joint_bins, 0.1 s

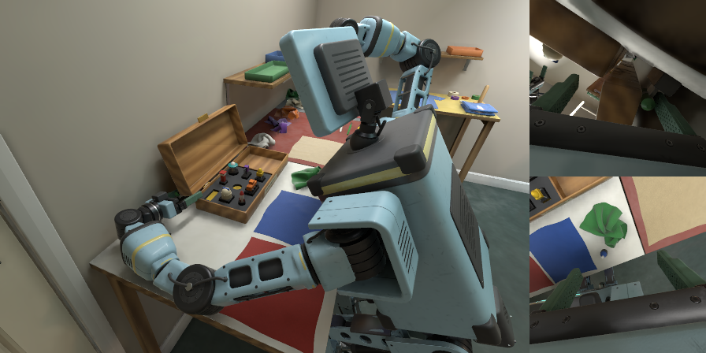R joints 34 138 44 108 148 -100 46, 347 -257 1111, 0 0 -100, 0 -100 0, 110. L joints 96 36 -49 57 142 -80 113, 650 189 835, 0 -100 -9, 95 3 -31, 108. Torso joints 244. Base. Camera 60 650 1374, 44 -71 -55, -84 -54 3

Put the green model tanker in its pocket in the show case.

128 128 128 128 128 128 128 255 128 129 128 128 128 128 128 251 128 128 128 128
